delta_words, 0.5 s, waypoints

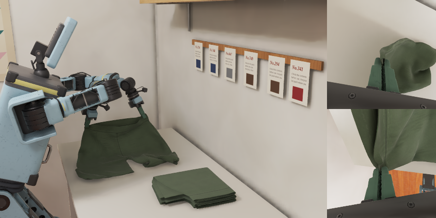R -441 621 2005, -33 89 31, 36 43 -83, 3. L -134 623 2133, 40 92 -6, 35 -21 -91, 3. Base. Camera 1589, -1 26 96, 100 3 0

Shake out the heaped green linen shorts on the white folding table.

R left 4 down 5 away 10 tipaway 0 close 1 L left 4 down 5 away 10 tipaway 2 tipleft 1 close 3 B500500500
